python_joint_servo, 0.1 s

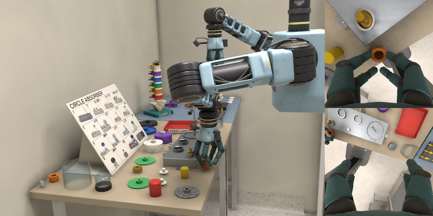R joints 84 74 -55 123 -75 115 -59, 363 -300 322, 1 0 -100, 34 -94 0, 112, tips 19 -66 131, 19 66 131, -19 66 131, -19 -66 131. L joints 85 22 -112 114 -105 70 -29, 335 27 34, 0 0 -100, -58 -82 0, 27, tips 19 21 131, 19 -22 131, -19 -10 127, -19 10 127. Torso joints 762. Base. Camera 121 1141 506, 31 -92 -23, -95 -31 -5
right.servo_j([1.471, 1.299, -0.963, 2.141, -1.305, 2.006, -1.022])
right.gripper.move(0.112)
right.move_thumb(0.019, -0.066, 0.131)
right.move_index(0.019, 0.066, 0.131)
right.move_middle(-0.019, 0.066, 0.131)
right.move_ring(-0.019, -0.066, 0.131)
left.servo_j([1.481, 0.378, -1.963, 1.986, -1.839, 1.221, -0.510])
left.gripper.move(0.027)
left.move_thumb(0.019, 0.021, 0.131)
left.move_index(0.019, -0.022, 0.131)
left.move_middle(-0.019, -0.010, 0.127)
left.move_ring(-0.019, 0.010, 0.127)
torso.move(0.762)
base.move(0.000, 0.000, 0.000)

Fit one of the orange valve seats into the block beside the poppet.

right.servo_j([1.471, 1.300, -0.963, 2.143, -1.305, 2.005, -1.022])
left.servo_j([1.554, 0.400, -1.917, 2.043, -1.757, 1.266, -0.508])
left.gripper.move(0.012)
left.move_thumb(0.019, 0.013, 0.128)
left.move_index(0.019, -0.008, 0.127)
left.move_middle(-0.019, -0.009, 0.127)
left.move_ring(-0.019, 0.009, 0.127)
